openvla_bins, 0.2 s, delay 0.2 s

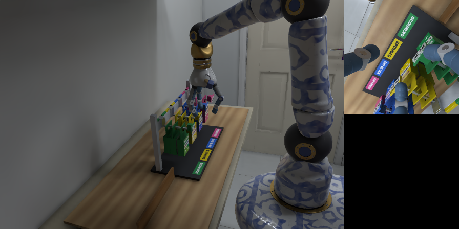R 109 -19 961, 7 92 39, -93 -8 35, 60, tips 0 -38 146, 33 19 146, -33 18 146. Base. Camera 673, -7 -90 -42

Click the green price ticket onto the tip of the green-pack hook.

148 126 116 130 129 128 108 128 128 128 128 128 128 128 128 128 128 128 128
